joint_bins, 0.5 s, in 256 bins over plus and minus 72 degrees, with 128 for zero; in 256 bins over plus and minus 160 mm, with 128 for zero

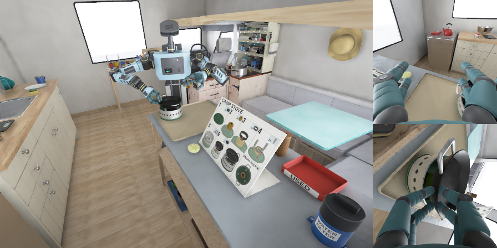R joints 60 67 -68 118 103 -49 -37, 457 -112 123, 19 71 -67, 16 66 74, 1, tips 18 -8 129, 19 9 132, -19 10 132, -19 -8 130. L joints 39 43 -23 109 73 -48 80, 603 131 282, 68 -68 -26, -71 -71 0, 99, tips 19 57 131, 19 -58 131, -19 -57 131, -19 58 131. Torso joints 664. Base. Camera 1708 84 637, -86 0 -51, 4 100 -6

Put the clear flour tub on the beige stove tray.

128 128 128 128 128 128 128 46 128 122 130 128 135 128 128 135 128 128 121 129 128 128 128 128 128 128 128 224 128 128 128 128 128 128 128 128 128 128 128 128 128 128 128 128
